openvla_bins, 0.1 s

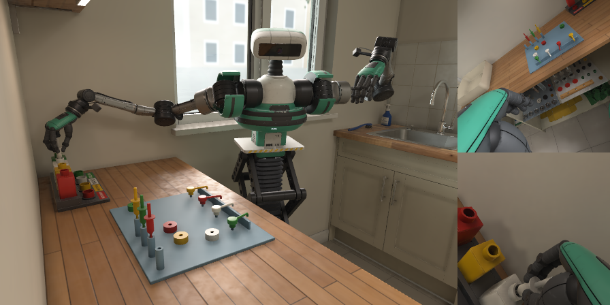R -619 -13 1125, -15 96 24, -57 11 -81, 8, tips 15 34 124, 23 56 124, 6 59 125, -10 43 56, -22 42 51. L 491 -197 1131, -1 97 26, 75 -17 64, 96, tips 15 12 123, 21 -106 124, 4 -106 125, -13 -107 122, -28 -104 102. Base. Camera 438, 0 -97 -26

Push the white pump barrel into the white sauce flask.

128 133 129 128 128 128 0 128 128 128 128 128 128 128 128 128 128 128 128 128 128 128 128 128 128 128 128 128 255 128 128 128 128 128 128 128 128 128 128 128 128 128 128 128 128 128 128
